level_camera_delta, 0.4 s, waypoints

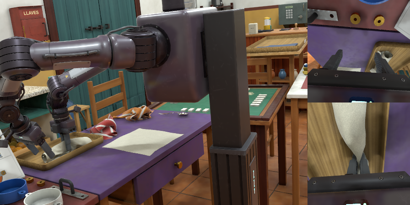R -424 512 1446, 3 100 -2, 81 -4 -58, 6. L -441 436 1200, 27 88 38, -81 -1 58, 80. Base. Camera 1341, -3 24 97, 99 11 0

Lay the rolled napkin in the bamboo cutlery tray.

R502499499500500500494 L500500500
